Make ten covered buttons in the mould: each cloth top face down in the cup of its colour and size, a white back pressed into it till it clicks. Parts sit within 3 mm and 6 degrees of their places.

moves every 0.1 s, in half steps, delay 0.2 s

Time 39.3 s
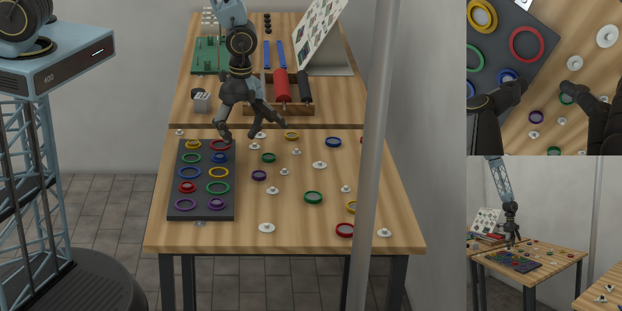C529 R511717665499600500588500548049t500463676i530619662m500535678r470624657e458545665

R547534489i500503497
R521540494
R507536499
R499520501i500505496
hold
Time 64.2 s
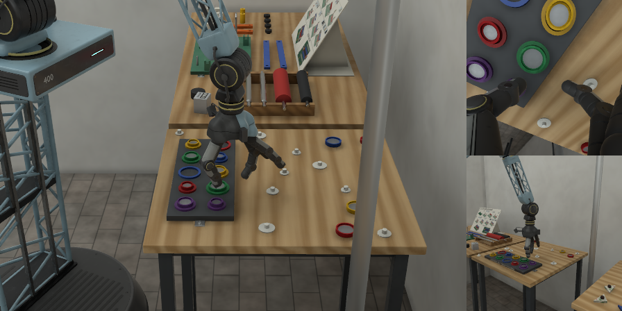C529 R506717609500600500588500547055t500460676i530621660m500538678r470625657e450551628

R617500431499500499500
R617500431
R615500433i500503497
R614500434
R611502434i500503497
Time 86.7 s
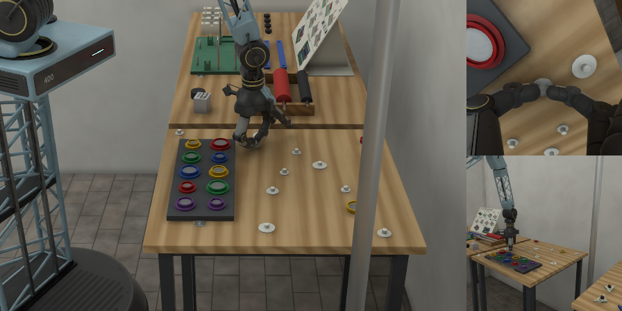C529 R519729678505600505566493574007t500482658i530618663m500513660r470621660e466555664

R429482463499532501500
R412494456499540501500i500500499
R404500450500544500500
R397500446501546501500
R400500446501546501500i500500501
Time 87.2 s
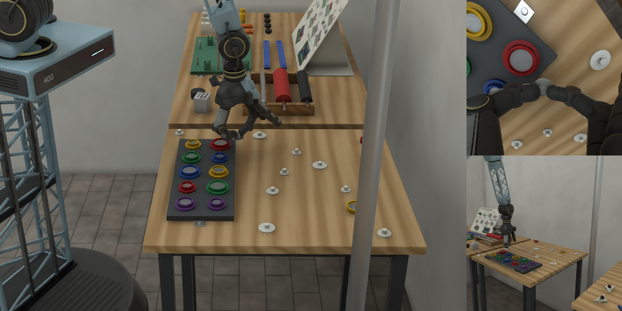C529 R505722671506600503582494557007t500482658i530616664m500513660r470619662e457545664

R408500452500542503500
R421500459499536501500
R441500470499526501500i500502498
R461502479499516501500
R480510491500508503500
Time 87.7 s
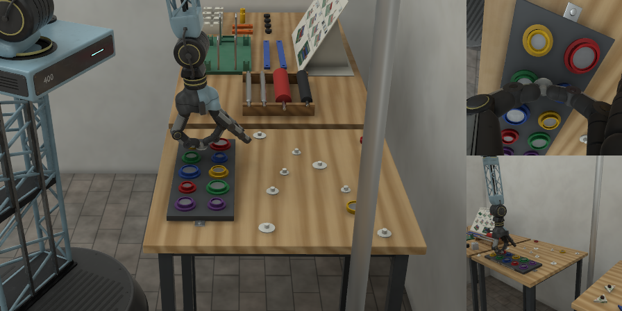C529 R480722658507600502597493522007t500482658i530616664m500513660r470619662e450540659

R494514497
R500512500
hold
hold
hold
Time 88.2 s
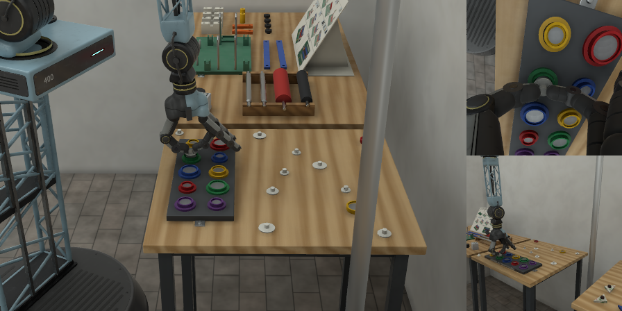C529 R475724656506600501599494514007t500482658i530615665m500513660r470619662e451541657

R501502499
R501506499
R500510500500500497500
R500510500
hold
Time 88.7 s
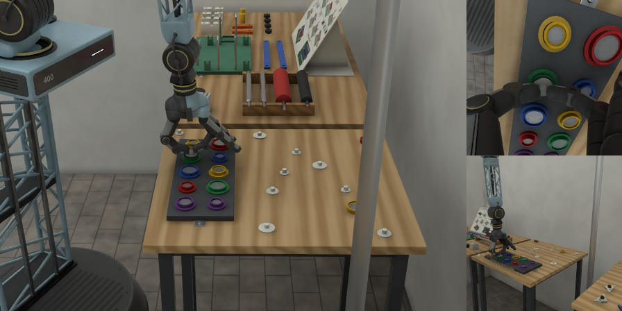C529 R475725655506600501599494515007t500482658i530615665m500513660r470619662e452542656

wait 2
Rt500501500i500502498m500499500
R500498500t500500499i500501500m500499500r500501500
Rt500499500m500501500
Ri500502499
Rt500498500i500501500m500502499
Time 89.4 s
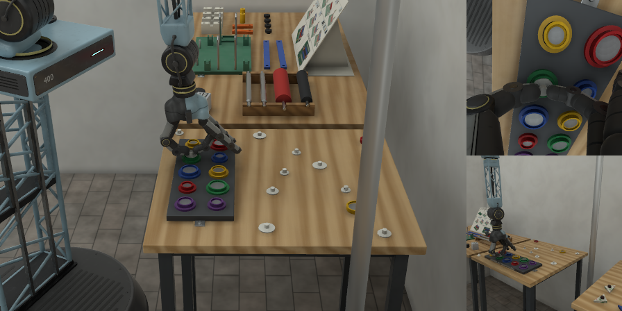C529 R475725655507600501599493515008t500482657i530614666m500513660r470619662e453542656

Rt500498500i500499501m500502500
R497492500t500495500i500501499m500505500
R493486498t500497500i500506495m500505500r500503498
R486484497i500507494m500504500r500504497
R482490498i500508493r500504497
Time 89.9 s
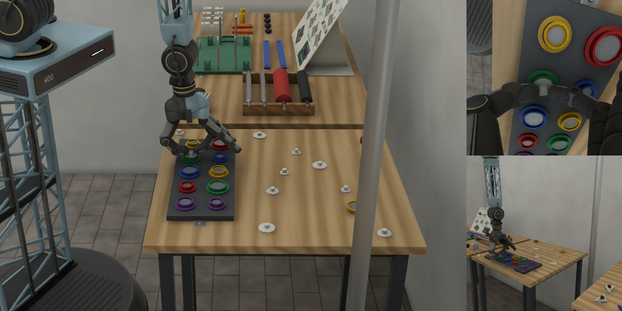C529 R475725656507600501599493515013t500480658i530615665m500516660r470619662e452542656

R480496497i500508493
R482502498i500505496r500502498
R490510498i500505496
R497520500i500504496r500503497
R501528501
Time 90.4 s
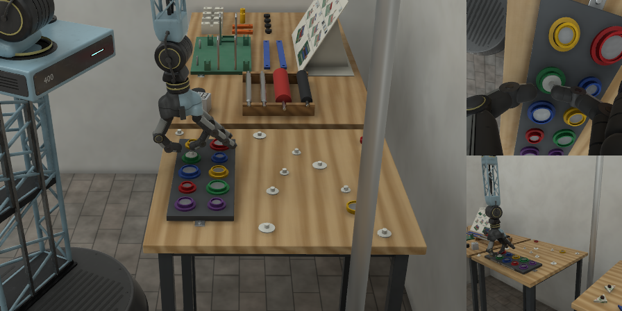C529 R471723655507600501599493515019t500478657i530621661m500520660r470622659e449539655

R500532500
R499528499i500504496m500504506
R499522499i500503497m500507510r500504496
Rm500508512
Rm500510514
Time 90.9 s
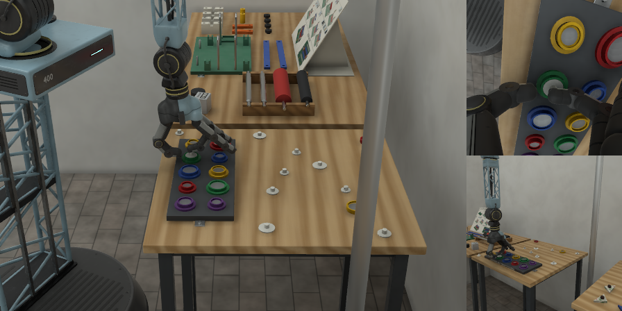C529 R471726655508600501599492515014t500478657i530621660m500515651r470622660e453542654

R497516500i500503497m500512515
R497502500m500513516
R496486501i500503497m500515516
R495472518500502503500i500503497m500516514
R496464539500504503500i500503497m500515510
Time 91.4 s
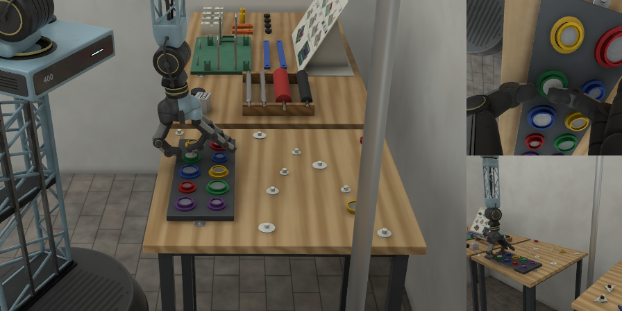C529 R471725655508600501599492515014t500478658i530619662m500515656r470622659e452542654

R491472572500508503500i500507494m500507503
R489486596500512503500m500494494
R486498607500512503500i500507494m500490491
R486500607500512500500
R484506606500510500500
